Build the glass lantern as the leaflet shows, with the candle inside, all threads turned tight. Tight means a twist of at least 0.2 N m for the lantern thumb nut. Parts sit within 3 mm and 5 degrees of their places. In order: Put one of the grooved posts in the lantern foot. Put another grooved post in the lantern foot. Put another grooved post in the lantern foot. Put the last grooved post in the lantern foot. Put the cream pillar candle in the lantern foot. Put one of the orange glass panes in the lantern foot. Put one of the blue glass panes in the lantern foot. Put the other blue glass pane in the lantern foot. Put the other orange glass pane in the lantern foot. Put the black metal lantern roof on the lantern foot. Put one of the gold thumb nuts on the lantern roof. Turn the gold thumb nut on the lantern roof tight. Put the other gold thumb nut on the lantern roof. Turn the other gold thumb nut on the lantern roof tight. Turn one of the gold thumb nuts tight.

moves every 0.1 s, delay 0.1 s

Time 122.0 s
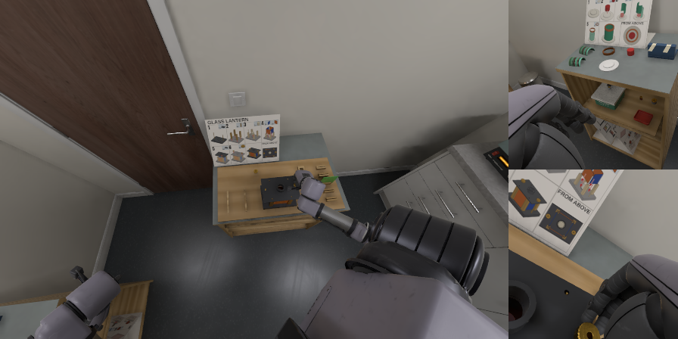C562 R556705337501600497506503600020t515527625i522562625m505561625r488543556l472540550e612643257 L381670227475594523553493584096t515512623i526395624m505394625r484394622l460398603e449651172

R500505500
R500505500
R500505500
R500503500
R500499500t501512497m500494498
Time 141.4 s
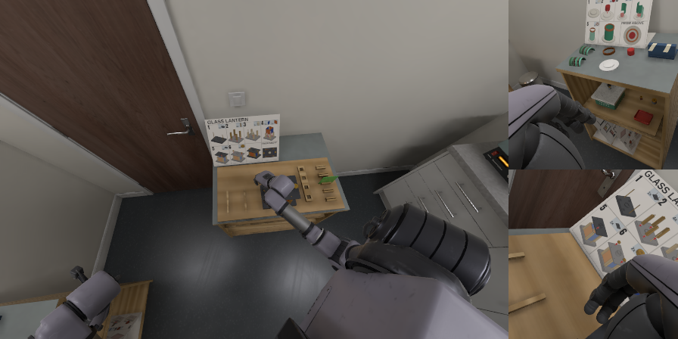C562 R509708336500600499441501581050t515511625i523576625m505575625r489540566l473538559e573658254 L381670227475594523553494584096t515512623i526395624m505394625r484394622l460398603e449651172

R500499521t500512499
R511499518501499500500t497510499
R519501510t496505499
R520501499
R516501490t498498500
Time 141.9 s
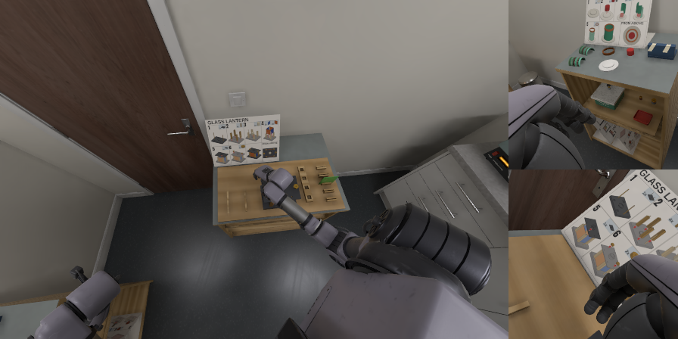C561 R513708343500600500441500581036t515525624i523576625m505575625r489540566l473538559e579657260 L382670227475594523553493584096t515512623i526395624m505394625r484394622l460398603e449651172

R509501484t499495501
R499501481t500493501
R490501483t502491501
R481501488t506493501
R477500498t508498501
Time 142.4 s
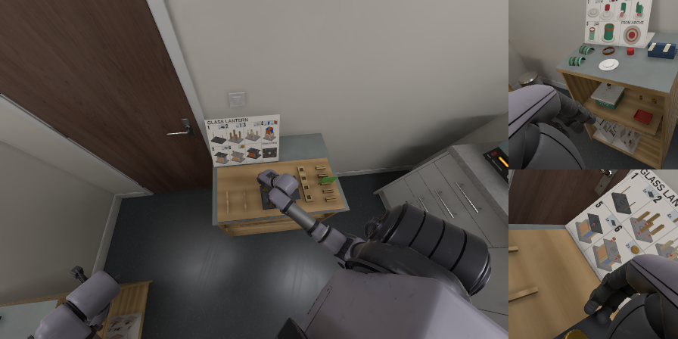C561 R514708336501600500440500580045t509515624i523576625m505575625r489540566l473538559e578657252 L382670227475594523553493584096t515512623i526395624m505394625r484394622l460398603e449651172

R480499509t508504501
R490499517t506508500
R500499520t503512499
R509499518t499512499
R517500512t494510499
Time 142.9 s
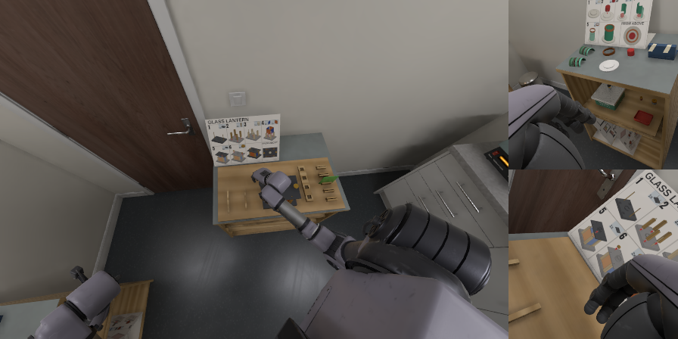C562 R508708341500600499441500581044t524516624i523576625m505575625r489540566l473538559e574658259 L381670227475594523553494584096t515512623i526395624m505394625r484394622l460398603e449651172

R521501502t493504500
R518502490t494498500
R509501483t496494501
R500501480t498490501
R490501482t500489502
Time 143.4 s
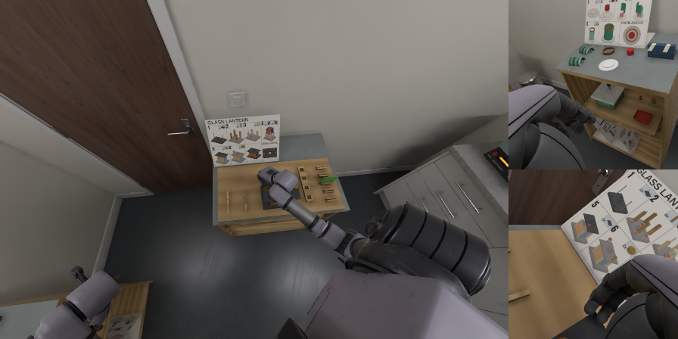C561 R516707339500600500441500580033t511527623i523576625m505575625r489540566l473538559e581657256 L382670227475594523553493584096t515512623i526395624m505394625r484394622l460398603e449651172

R481501487t505490501
R477500498t507496501
R481500510t508503500
R489499517t506507500
R499499520t503511500
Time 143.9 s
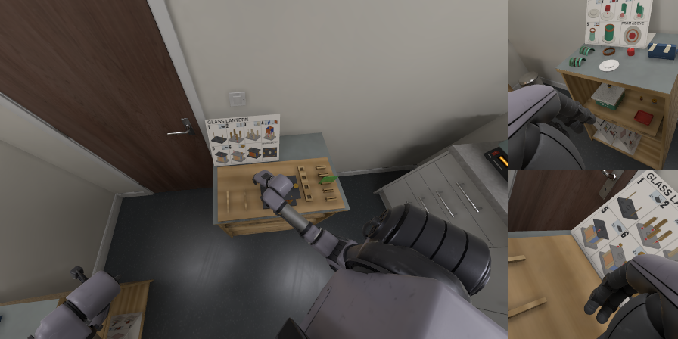C562 R508708337500600499441501581053t517508625i523576625m505575625r489540566l473538559e573658255 L381670227475594523553494584096t515512623i526395624m505394625r484394622l460398603e449651172

R509499518t499513500
R518500512t497510499
R521500502t492505499
R519502491
R510502483t493494501
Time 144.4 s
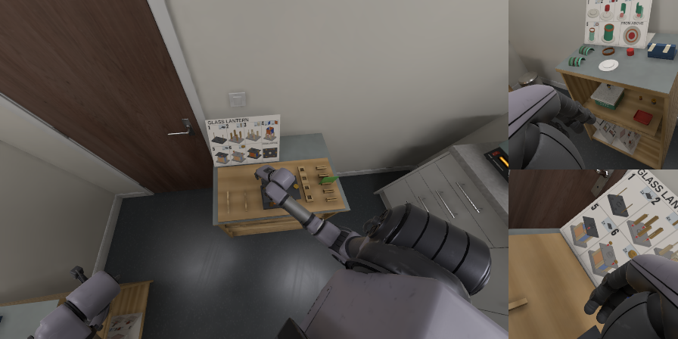C561 R514707342500600500441500581032t518528623i523576625m505575625r489540566l473538559e581657259 L382670227475594523554493584096t515512623i526395624m505394625r484394622l460398603e449651172

R501502480t496489502
R490502481t499487502
R481502487t503488502
R478500498t506495501
R481499509t508502501
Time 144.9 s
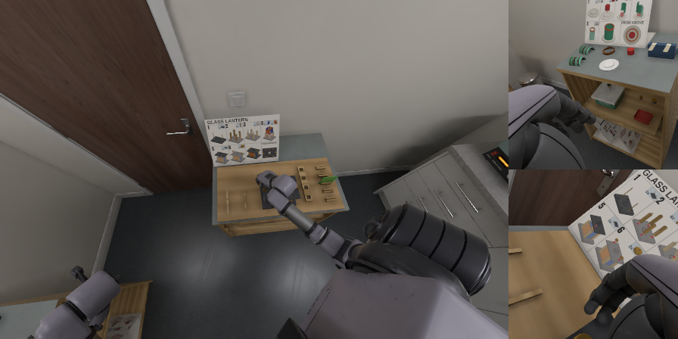C561 R512708335500600500441500580050t509510624i523576625m505575625r489540566l473538559e575658253 L381670227475594523553493584096t515512623i526395624m505394625r484394622l460398603e449651172

R489499517t507508500
R498499521t505512500
R509499519t500516499
R518499513t498514499
R522500503t490509499
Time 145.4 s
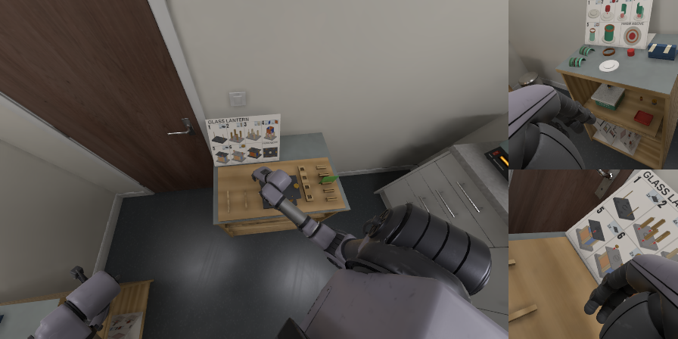C562 R510708342499600500442500581041t524520624i523576625m505575625r489540566l473538559e576658260 L381670227475594523553494584096t515512623i526395624m505394625r484394622l460398603e449651172

R519501491t494500500
R509502483t493496500
R500502480t496492501
R490502482t498488502
R481502487t502487502
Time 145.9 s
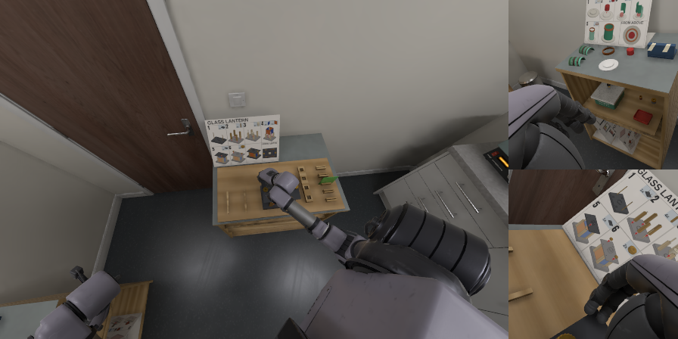C561 R516707338501600500441500580033t507527622i523576625m505575625r489540566l473538559e580657254 L382670227475594523553493584096t515512623i526395624m505394625r484394622l460398603e449651172

R477501496t509492502
R479499508t509501501
R488498517t510507501
R498498521t506512500
R509498519t502515500
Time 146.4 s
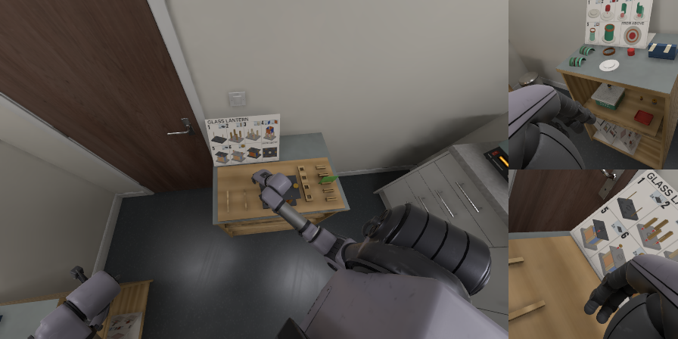C562 R508708339500600499441501581054t519507625i523576625m505575625r489540566l473538559e573658257 L381670227475594523553494584096t515512623i526395624m505394625r484394622l460398603e449651172

R517499513t498513499
R521500504t491509499
R519501492t492501500
R510502483t493496500
R501502479t495490501
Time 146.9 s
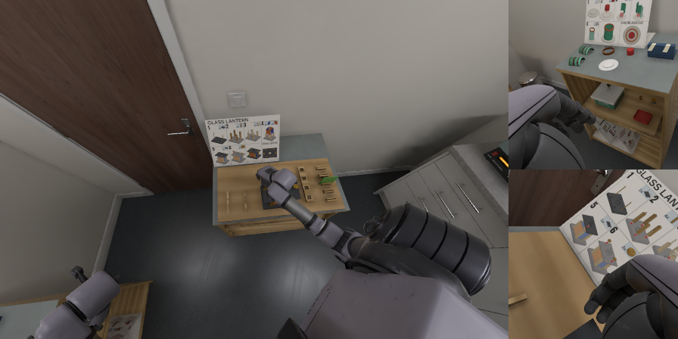C561 R515707341500600500441500581030t516531623i523576625m505575625r489540566l473538559e582657258 L381670227475594523553493584096t515512623i526395624m505394625r484394622l460398603e449651172

R495502479t498486502
R494502481t502483503
R495503485t505485503
R496502492t508492501
Rt504500500
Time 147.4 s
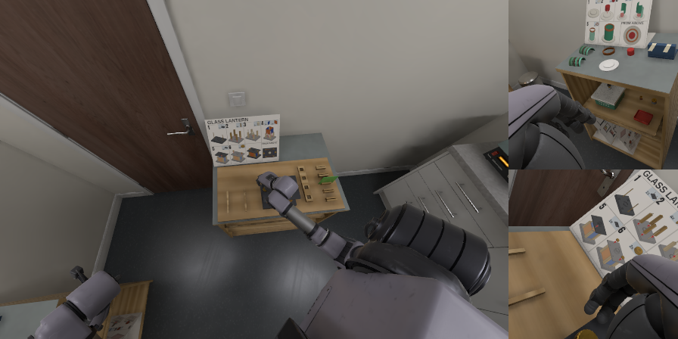C561 R514708333500600500441500580046t511515625i523576625m505575625r489540566l473538559e579657250 L381670227475594523553494584096t515512623i526395624m505394625r484394622l460398603e449651171

Rt503504500
hold
R502499500500490500500
R506496500500471500500
R508495501500457500500
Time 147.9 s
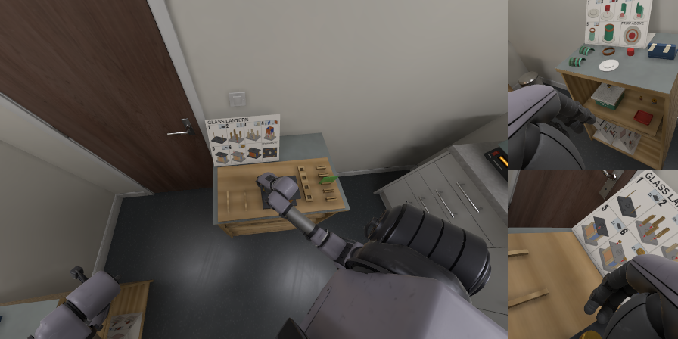C562 R514708333500600500432500574043t515518625i523576625m505575625r489540566l473538559e585656255 L381670227475594523553493584096t515512623i526395624m505394625r484394622l460398603e449651172

R505497501500453500500
R501499500500453501500
R500499500499453501500
R501499500499453500500
R500499500499452500500
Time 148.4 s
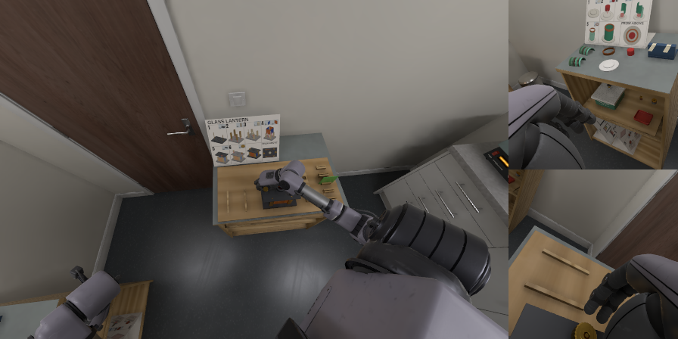C562 R516707333501600501400501498043t515518625i523576625m505575625r489540566l473538559e594649279 L382670227475594523553493584096t515512623i526395624m505394625r484394622l460398603e449651172

R500499500499452501500
R500499501499452501500
R500501501499452500500
R499504500499452499500
R499504500499462499500
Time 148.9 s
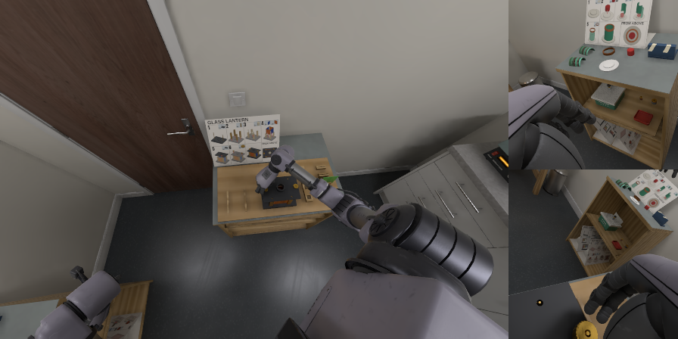C561 R517707333499600501438500422043t515518625i523576625m505575625r489540566l473538559e575651291 L382670227475594523553494584096t515512623i526395624m505394625r484394622l460398603e449651172

R499501500499481500500
hold
hold
hold
hold
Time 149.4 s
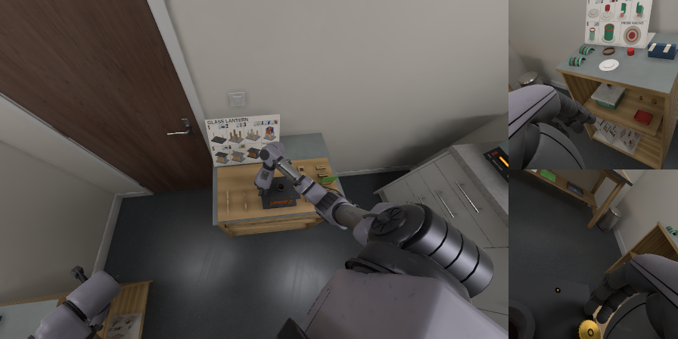C561 R516708333499600500459499409043t515518625i523576625m505575625r489540566l473538559e569651292 L381670227475594523553493584096t515512623i526395624m505394625r484394622l460398603e449651172

R500500499500500499500t500502500i500498500m500499500
R499501498501500499500t500505500i500495500m500495500
R499501498t500505500
Rt500505500i499495500m500495500
Rt500505500i499495500m500495500
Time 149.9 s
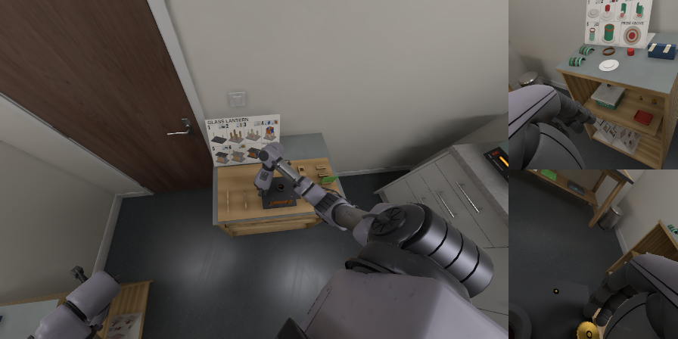C562 R516708332500600501459501409033t515522625i523571625m505571625r489540566l473538559e569651291 L382670227475594523553493584096t515512623i526395624m505394625r484394622l460398603e449651172

Rt500505500i499494500m500495500
Rt500505500i499494500m500495500
Rt500506500i499494500m500495500
Rt500506500i499494500m500495500
Rt500501499i500499499m500495500
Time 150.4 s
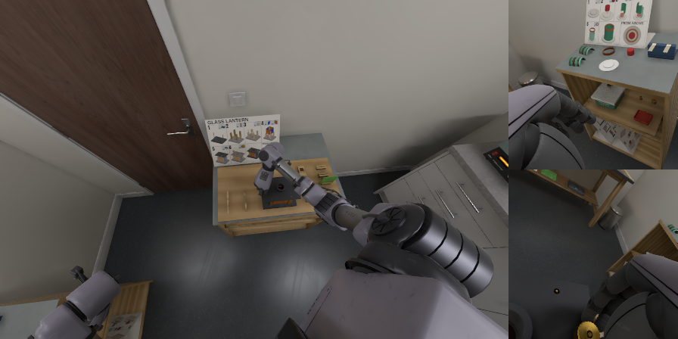C561 R516708332500600501459501409021t515527625i522564626m505563625r489540566l473538559e569651291 L381670227475594523553493584096t515512623i526395624m505394625r484394622l460398603e449651172

Rt500500499i500499499m500495500
Rt501509498i500494499m500498499
Rt502523494i499488497m500493497r500500498l500500498
Rt503530491i499485496m500491495r500500497
Rt503531488i499484494m500488494l500500497
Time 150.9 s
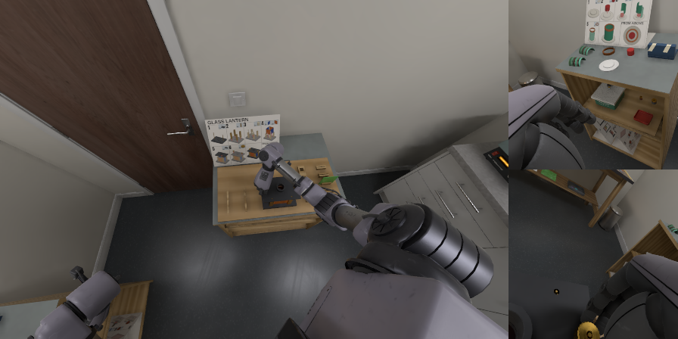C561 R516708333500600501459501409018t514529625i522563626m505561625r489540564l473538558e569651292 L382670227475594523553493584096t515512623i526395624m505394625r484394622l460398603e449651172

Rt504533487i499482493m500487493r500500497
Rt505535485i498480493m500485493r500500497l500500498
Rl500500498
R500500499500501500500m500486493r500500497l500500498
R500500499500506500500l500501498
R500500499500511500500r500501497l500501498
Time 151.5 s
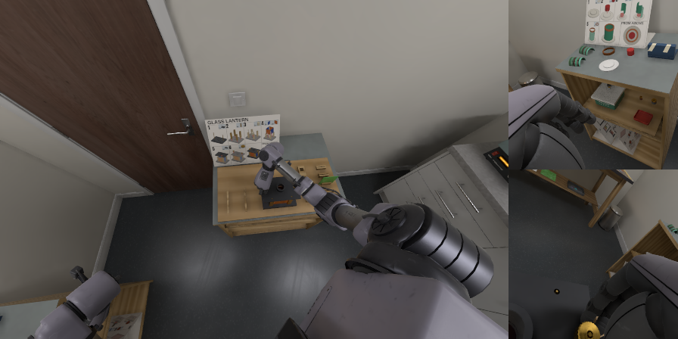C561 R516708332501600500458501409017t514529625i522562626m505560625r489540560l473538554e570651291 L381670227475594523553493584096t515512623i526395624m505394625r484394622l460398603e449651172

R499500499500517500500
R499500500500521500500t507536485r500501498l500501498
R499500500500518501500
R499500500500513501500
R499500500500510501500r500501499l500501499
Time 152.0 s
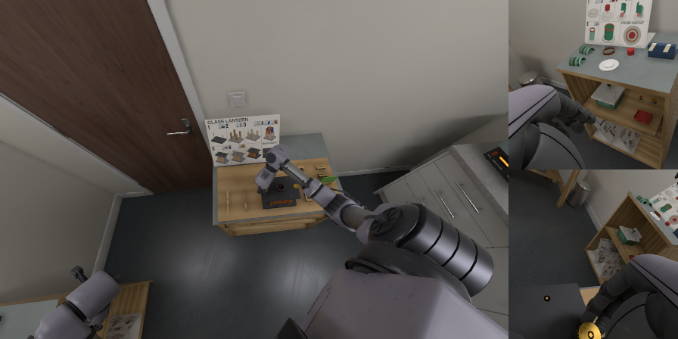C561 R516708332501600500433500426017t512529625i522561626m505561625r488541557l472539551e579650290 L382670227475594523553493584096t515512623i526395624m505394625r484394622l460398603e449651172

R499500500501510500500
R499500500501510500500
R499500500500511500500t509536484r500501500
R500500500500517501500
R500500500500523501500
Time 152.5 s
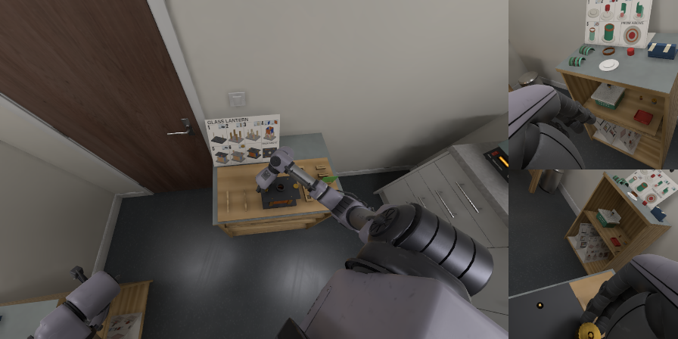C561 R516708332501600500420501440017t513529625i522561626m505561625r488542556l472540551e585650287 L382670227475594523553493584096t515512623i526395624m505394625r484394622l460398603e449651172

R500500499500520500500
R499500499500513500500
R499500499501510500500
R500500500501510500500
R500500500500510500500t510536484i498481492m500485492
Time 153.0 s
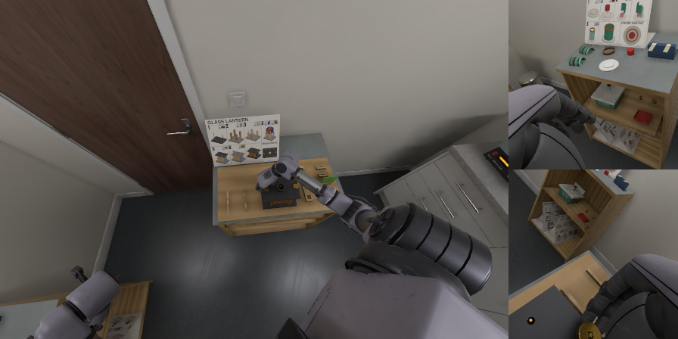C561 R516708332501600500406501466017t512529625i522561626m505561625r488543556l472540551e591649283 L382670227475594523553493584096t515512623i526395624m505394625r484394622l460398603e449651172

R500500500500511500500
R500500500500517500500
R500500499500523500500
R500500499501520500500
R500500499501514500500
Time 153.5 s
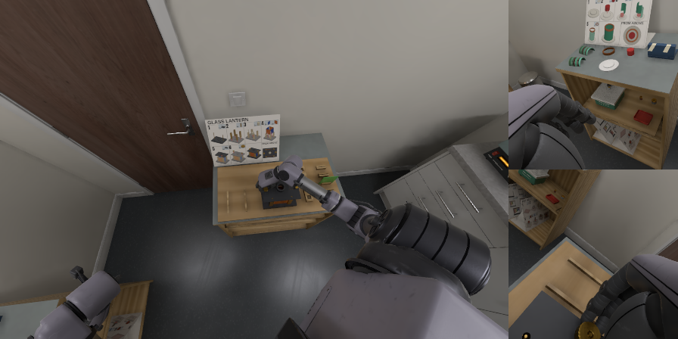C561 R516708332500600500400500495017t514529625i522562626m505561625r488543556l472540551e594650277 L382670227475594523553493584096t515512623i526395624m505394625r484394622l460398603e449651172

R500500499500511500500
R500500499500510500500
R500500499500509500500
R500500499500511500500
R500500499500518500500
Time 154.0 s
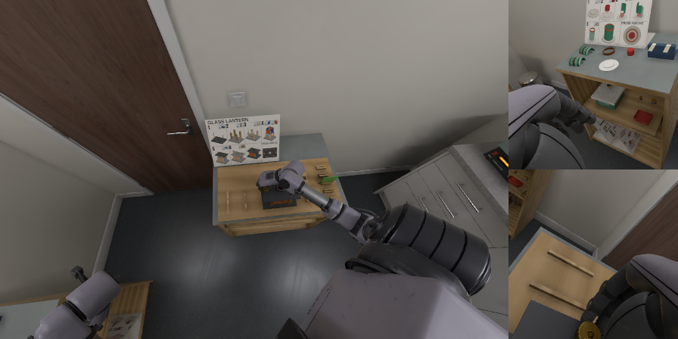C561 R516708333500600500401500514017t514530625i522562626m505561625r488543556l472540551e595651272 L381670227475594523553493584096t515512623i526395624m505394625r484394622l460398603e449651172

R499500499500525500500
R499500499501528500500
R500500499501529499500
R500500499500529499500
R500500499500527500500t510535485
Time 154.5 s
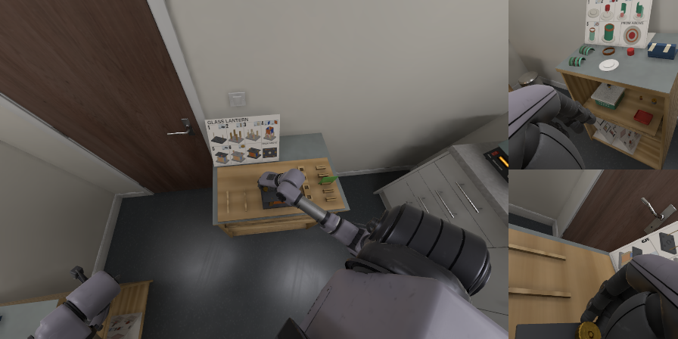C561 R516708332500600500417500556017t513530624i522562626m505562625r488543556l472540551e588655257 L381670227475594523553493584096t515512623i526395624m505394625r484394622l460398603e449651172

R500500499501522500500
R500500500500491500500
hold
hold
hold
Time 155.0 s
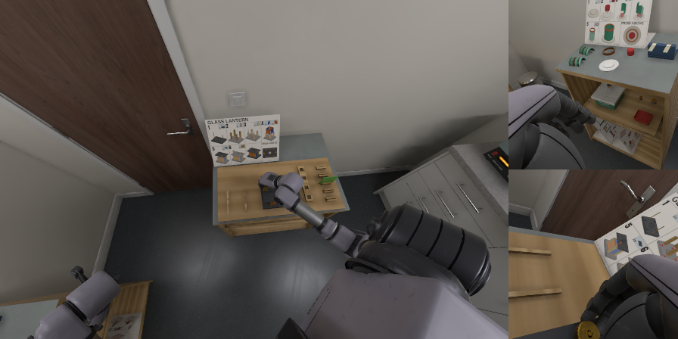C561 R516708333500600500421500561017t516530625i522562626m505561624r488543556l472540551e588655257 L382670227475594523553493584096t515512623i526395624m505394625r484394622l460398603e449651172

hold
R499500499500504499500
R499500498500510499500
R498500498500515500500
R499500498500517500500
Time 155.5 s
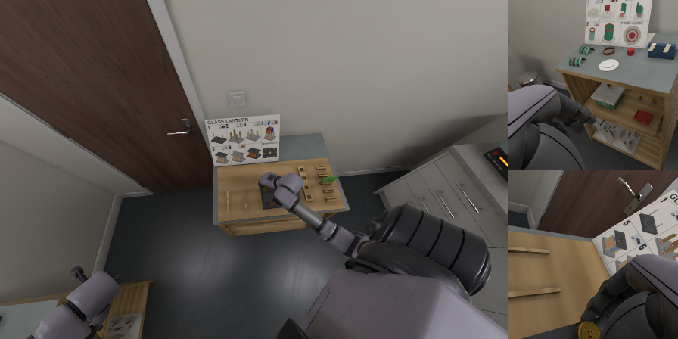C561 R516708332500600500427500568017t514530625i522562626m505562625r488543556l472540551e585656254 L382670227475594523553493584096t515512623i526395624m505394625r484394622l460398603e449651172

R500500500500497500500
hold
hold
hold
hold
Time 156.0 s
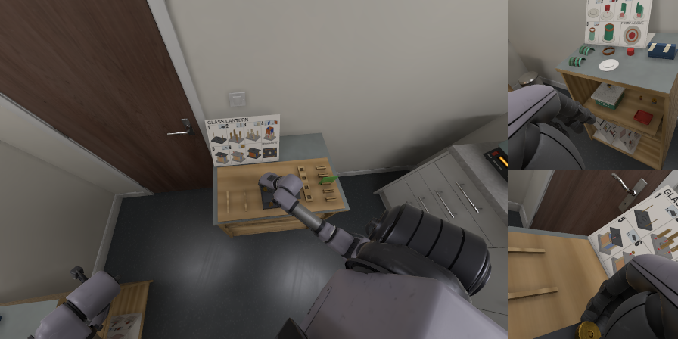C561 R516708333500600500427500568017t515530625i522562626m505562625r488543556l472540551e586655255 L382670227475594523553493584096t515512623i526395624m505394625r484394622l460398603e449651172

R499500499500502500500
R499500499500505500500
R499500499500508500500
R499499499500510500500
R499499499500510500500
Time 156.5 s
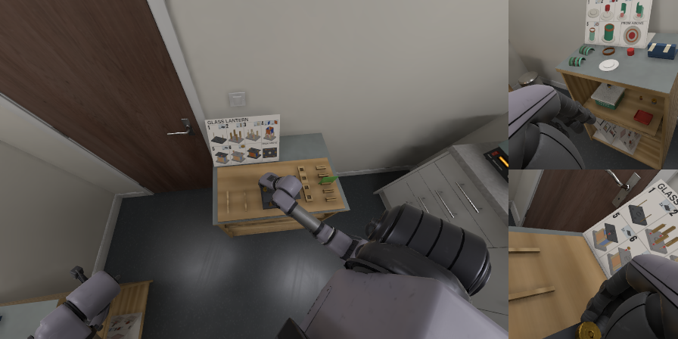C561 R516708332500600500433500574017t513530625i522562626m505562625r488543556l472540551e584656252 L382670227475594523553493584096t515512623i526395624m505394625r484394622l460398603e449651172

R500500500500500500500
Rt512535485i498480492
hold
hold
hold
Rt510531488i498481493m500485494
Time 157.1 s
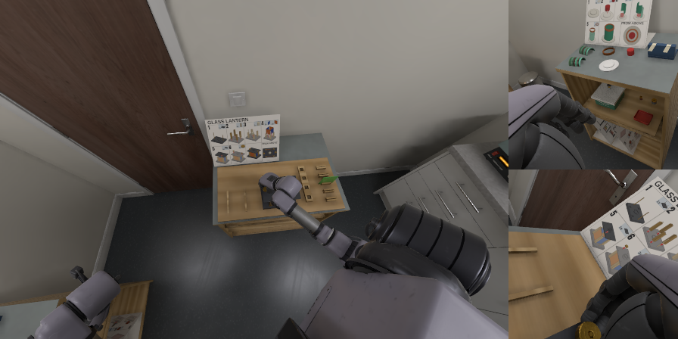C561 R516708333500600500433500574018t514529625i522563626m505562625r488543556l472540551e584656252 L382670227475594523553493584096t515512623i526395624m505394625r484394622l460398603e449651172

Rt505515496i499491498m500493498
Rt499500500i500501500m500501500
Rt500499500
hold
Rt501500500i500501500m500500499
R500500500500500500500t501499500i500502500m500501500
Rt501495499i501506499m500506499r500499501l500499501
Rt502492499i501508499m500511500r500499505l500499504
Rt502491499i501509499m500512500
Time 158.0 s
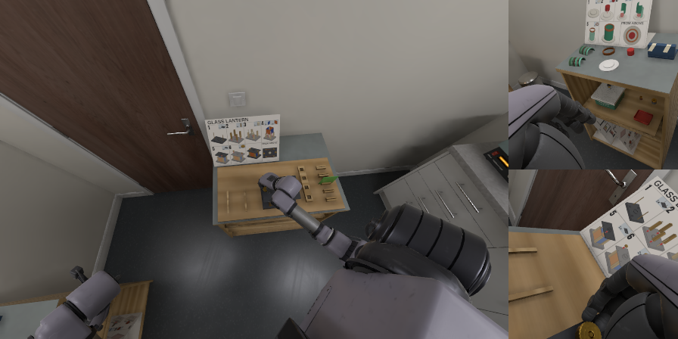C561 R516708332500600500433500574031t514523624i522569625m505569624r488542557l472540552e584656252 L381670227475594523553493584096t515512623i526395624m505394625r484394622l460398603e449651172

Rt501494500m500508501r500499505l500499505
Rt500498500i500503500m500502500r500499505l500499504
Rm500499500l500499504
Rr500499503l500499503
Rr500499502
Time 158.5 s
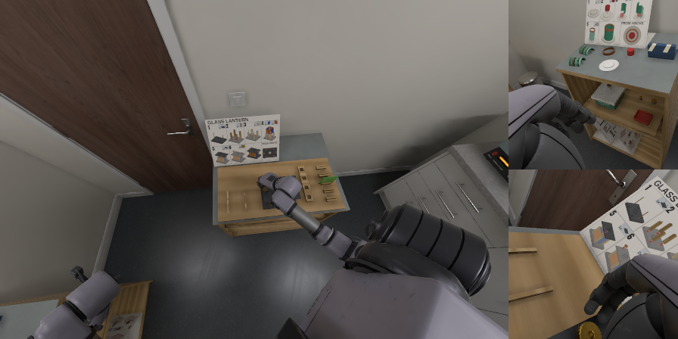C561 R516708332500600500433500574042t515518624i523575625m505575625r489540566l473538559e584656252 L381670227475594523553493584096t515512623i526395624m505394625r484394622l460398603e449651172

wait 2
R501490500500498500500
R504482502500494500500
R513484508500482500500
R521492512500470500500
R528497515500461500500
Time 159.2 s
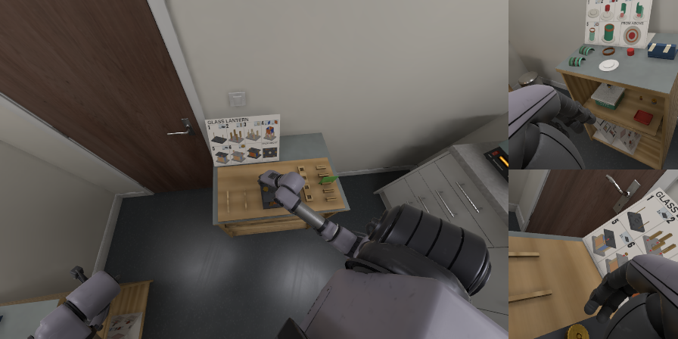C562 R519703334500600500420500560042t515518624i523575625m505575625r489540566l473538559e598651264 L381670227475594523553493584096t515512623i526395624m505394625r484394622l460398603e449651172

R529499513499458500500
R532500510499456500500
R532500505499456501500
R533500501499456501500
R533499499499456501500
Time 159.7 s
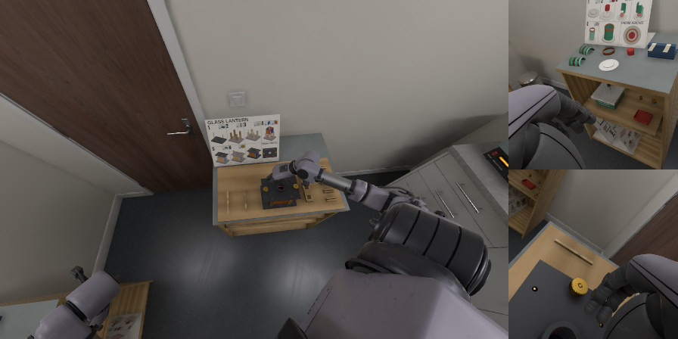C561 R536702339501600501401501487042t515518624i523575625m505575625r489540566l473538559e616628294 L382670227475594523553493584096t515512623i526395624m505394625r484394622l460398603e449651172

R534499497499456500500
R533500496499457500500
R531503496499460500500
R527506497499464500500
R518512497499476499500
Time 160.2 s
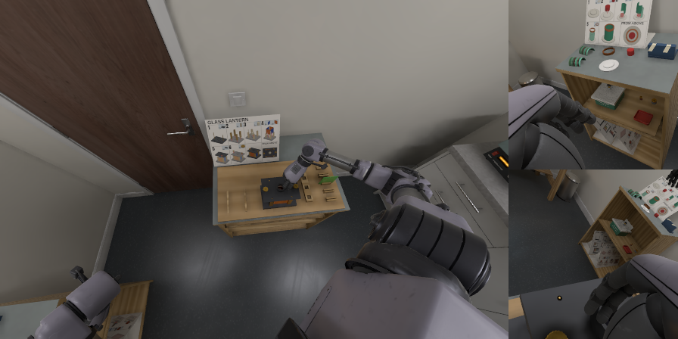C561 R553703337500600501437500422042t515518624i523575625m505575625r489540566l473538559e613626301 L382670227475594523553493584096t515512623i526395624m505394625r484394622l460398603e449651172

R509517499499489499500
R503513499
R500505500500499500500
hold
hold
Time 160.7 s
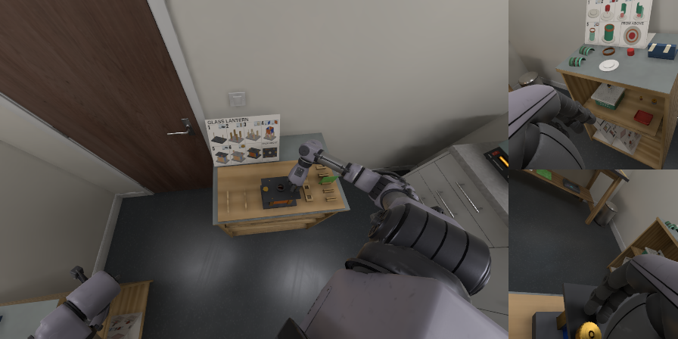C562 R556708337500600500451500413042t515518624i523575625m505575625r489540566l473538559e609631299 L382670227475594523553493584096t515512623i526395624m505394625r484394622l460398603e449651172

R499500499500500499500t500501500i500499500m500499500
R498500498t500504500i500496500m500496500
hold
R499500499t500504500i500496500m500496500
Rt500504500i500496500m500496500
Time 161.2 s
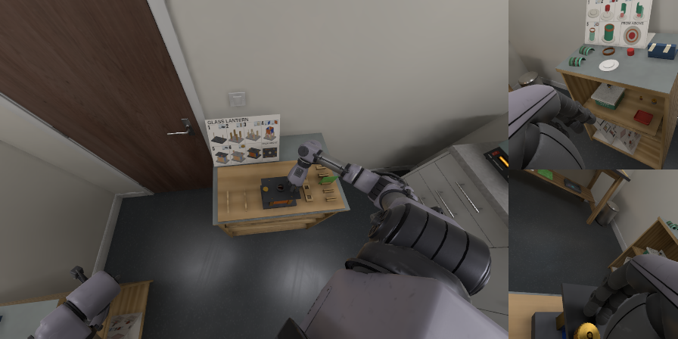C561 R555708336500600500451500413036t515521624i523572625m505572625r489540566l473538559e608632299 L381670227475594523553493584096t515512623i526395624m505394625r484394622l460398603e449651172

Ri500496500m500496500
Rt500504500i500496500m500496500
Rt500504500i500496500m500496500
Rt500504500i500496500m500496500
Rt500499500i500496500m500496500
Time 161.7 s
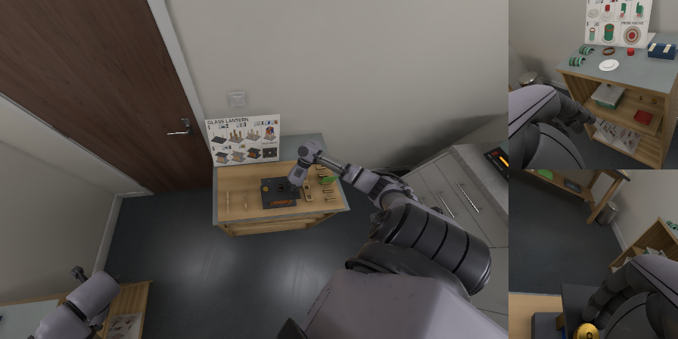C561 R555708336500600500451500413026t515525624i522566625m505566625r489540566l473538559e608632299 L382670227475594523553493584096t515512623i526395624m505394625r484394622l460398603e449651172

Rt500498500i500496500m500496500
Ri500496500m500496500
Ri500495500m500496500
Ri500501500m500496500
Rt500502500i500499500m500501500
Rt501514497i499494498m500495498r500500499l500500499
Rt502526493i499487496m500490495r500500497l500500497
Rm500489495
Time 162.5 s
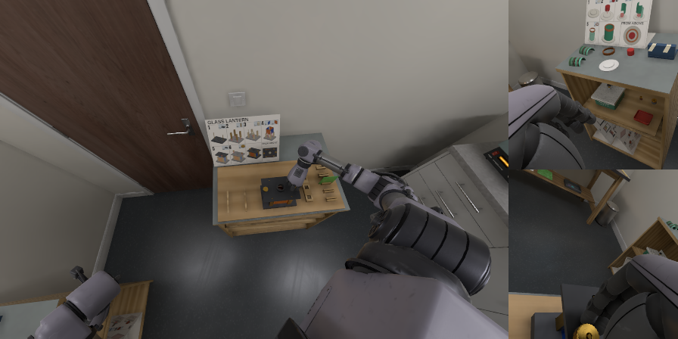C561 R555708336500600500451500413020t515526624i522561625m505560625r489540566l473538559e608632299 L381670227475594523553493584096t515512623i526395624m505394625r484394622l460398603e449651172

R500500500500501500500t502524492i499486495m500488495r500500497
R500500500500506500500t502524492r500500497l500500498
R500500500500512500500t502525492i499485495l500500498
R500500500500518500500t503526491r500500497l500500498
R500500500501521500500m500487494r500501497l500501498
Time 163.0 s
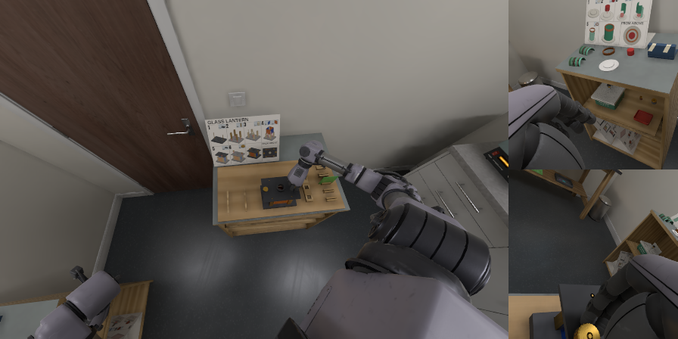C561 R555708336501600500441500420018t513527624i522560625m505560625r489540561l473538555e612628299 L382670227475594523553493584096t515512623i526395624m505394625r484394622l460398603e449651172

R500500501501525500500t506530489i499485494m500486493l500501498
R500500501500528500500t508533487i499483493m500484492r500501498l500501498
R500500501500529501500t510533487r500501498l500501498
R500500501500499500500t512533487m500483491
Rt513533487r500501499
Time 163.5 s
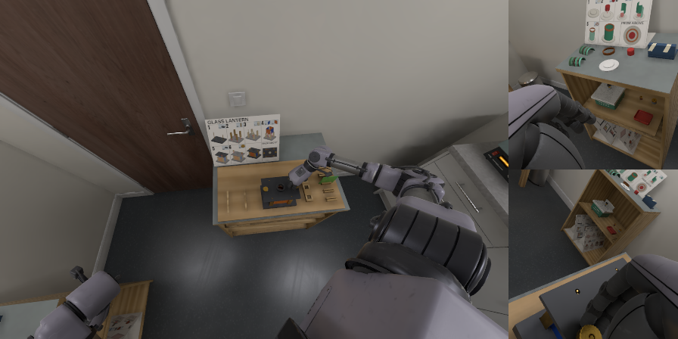C562 R556708336501600500413501452017t509528624i521559625m505561625r488541557l472539552e620621299 L382670227475594523553493584096t515512623i526395624m505394625r484394622l460398603e449651172

hold
hold
Rm500484492r500501499l500501499
hold
R500500501500505500500
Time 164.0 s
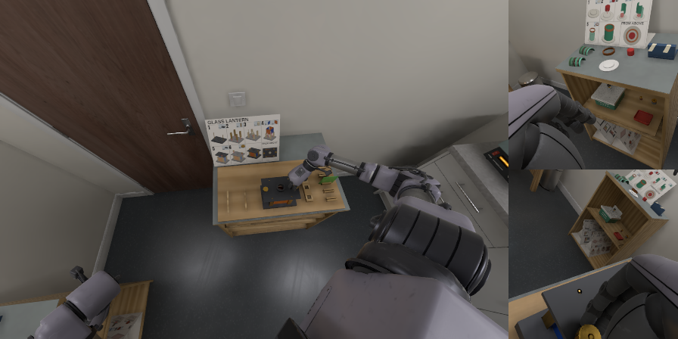C562 R555708336501600500419501441017t512527624i522559625m505560625r488543556l472540551e619622299 L381670227475594523553493584096t515512623i526395624m505394625r484394622l460398603e449651172

R500500501501512501500
R501500502501516501500t511533486
R500499502500517501500
R500499502500514501500
R500500502501510500500
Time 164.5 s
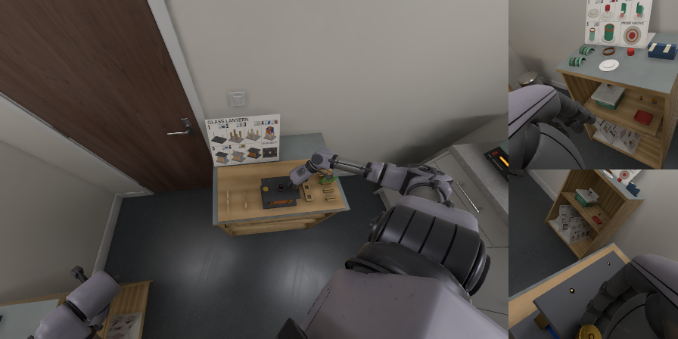C562 R555708336500600500408500462017t511528624i522559625m505560625r488543556l472540551e623616299 L382670227475594523553493584096t515512623i526395624m505394625r484394622l460398603e449651172

R500500501500500500500
Rt513533486m500483491
hold
hold
hold
Rt510530490i499484494m500484493
